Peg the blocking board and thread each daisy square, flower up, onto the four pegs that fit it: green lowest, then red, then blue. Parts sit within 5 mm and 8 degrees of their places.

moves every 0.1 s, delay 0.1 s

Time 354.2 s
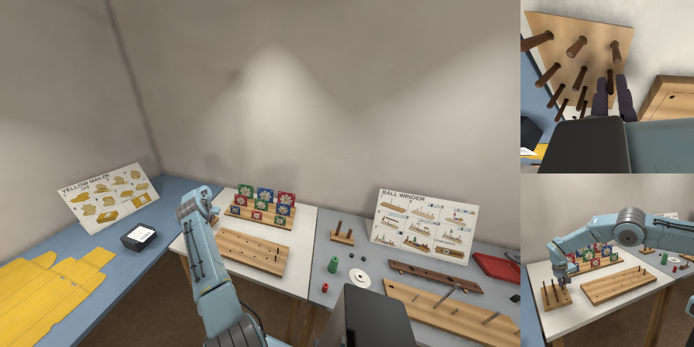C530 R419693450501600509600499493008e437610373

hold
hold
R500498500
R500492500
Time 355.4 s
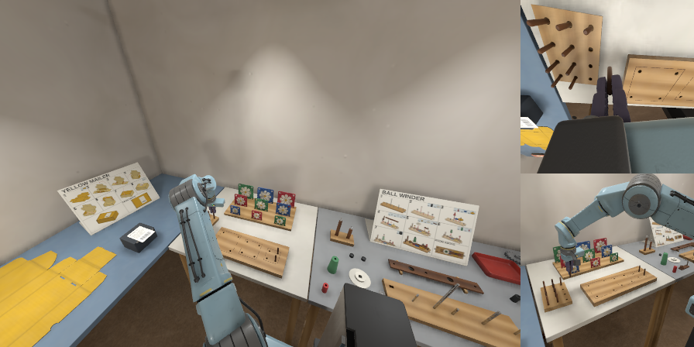C530 R431673443501600509600500492007e441585367

R548500474
R547500474
R547500473
R547499473
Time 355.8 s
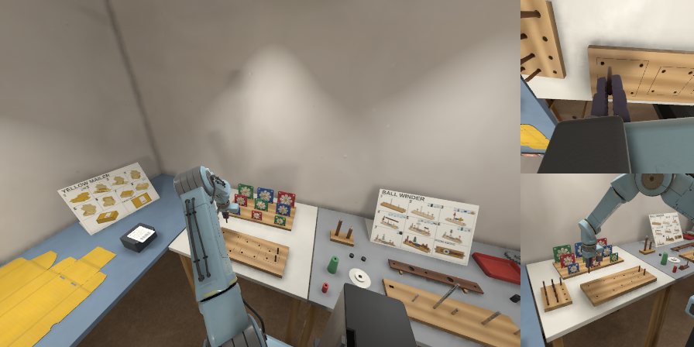C530 R452673431501600509600500492007e450571363

R547500474
R547500474
R547500474
R547500474
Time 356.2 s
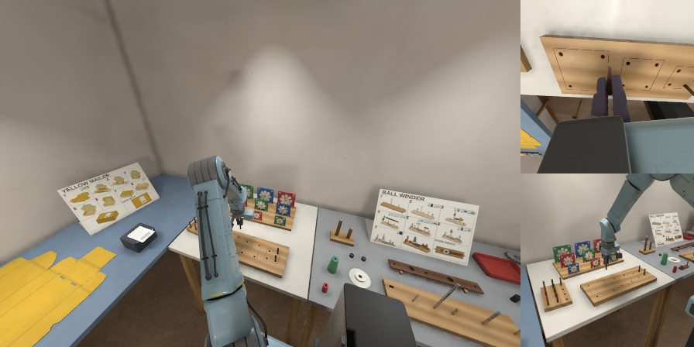C530 R473673420501600509600500492007e463562361

R548500473
R548499473
R547501474
R543511476
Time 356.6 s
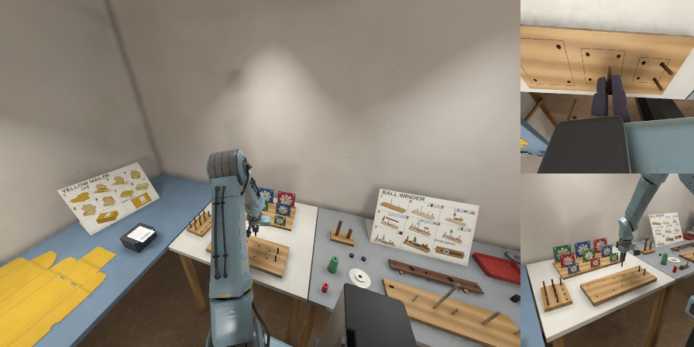C530 R494673408501600509600500492007e478556359

R536521480
R522526488
R509524495
R501515499
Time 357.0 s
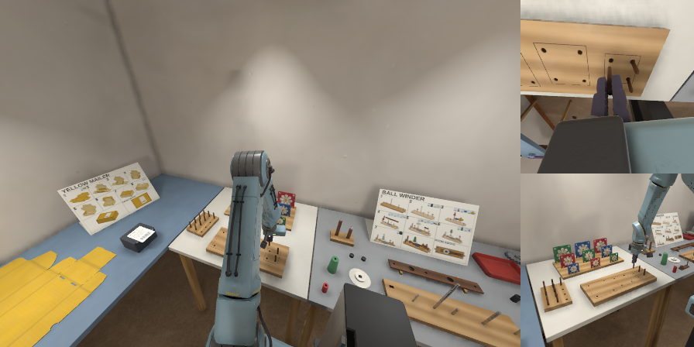C530 R509680400501600509600500492007e493558361

R500505500
R500500500
R500500500
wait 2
R500501500
R500504500
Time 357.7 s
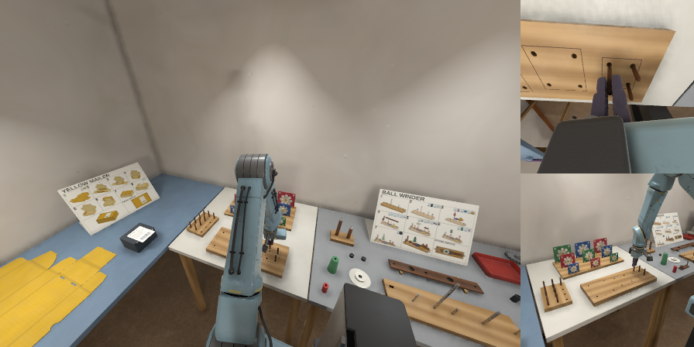C530 R509684400501600509600499492007e495560363

R499506499
R499506499
R499505499
R500505500
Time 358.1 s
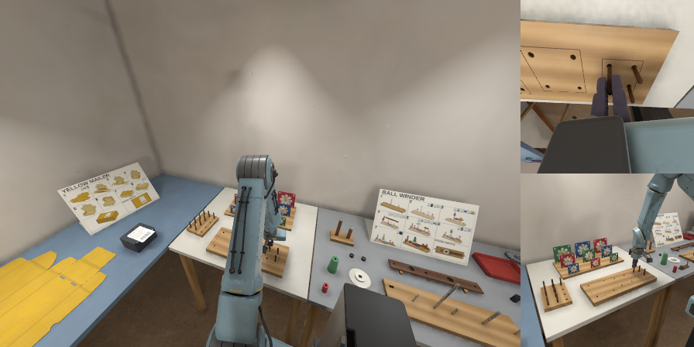C530 R509686399501600509600499492007e495561364

R500506500
R500506500
R500505500
R500506500
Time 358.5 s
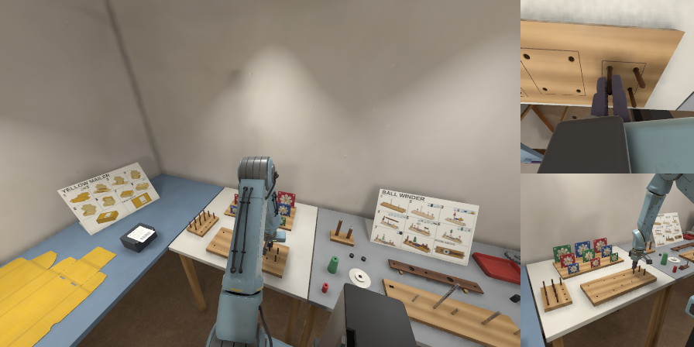C530 R509689399501600508600499492007e496563365

R500506500
R500506500
R500505500
R500505500
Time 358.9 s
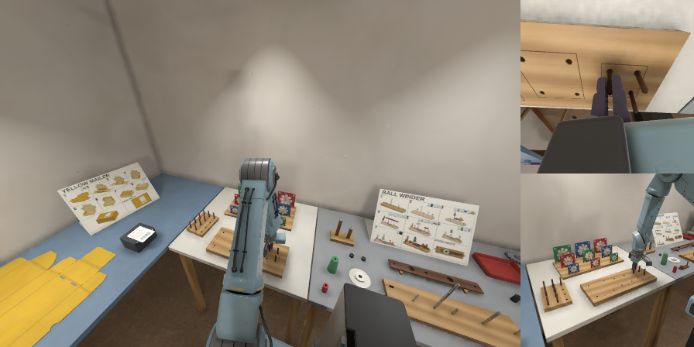C530 R509691399501600509600499492007e497565366

hold
hold
R500501500500500501513
hold
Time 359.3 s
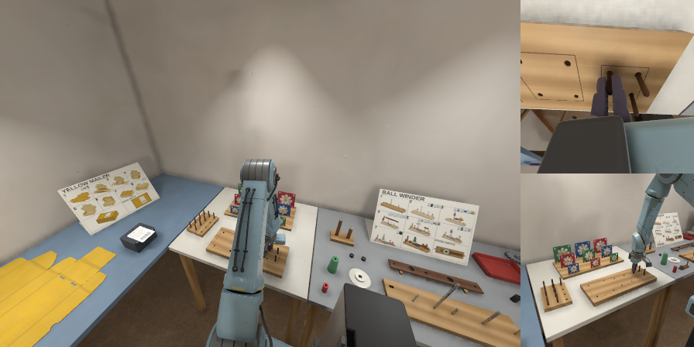C530 R509693399501600509600499492007e497566367

hold
hold
R500497500
R499487500
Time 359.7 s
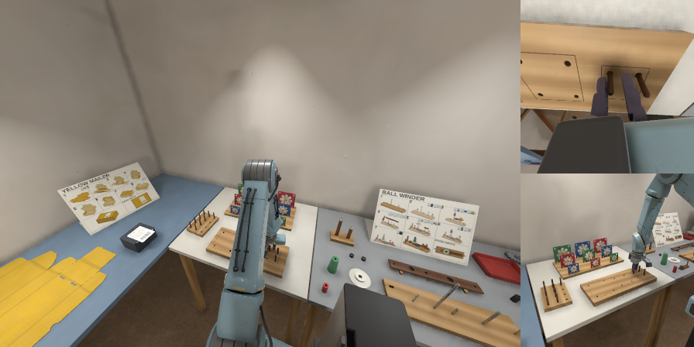C530 R509693399500600509600500492020e498566367

R496476501
R492465505e475477484
R485462510500499500500e469477483
R472471519501497500500
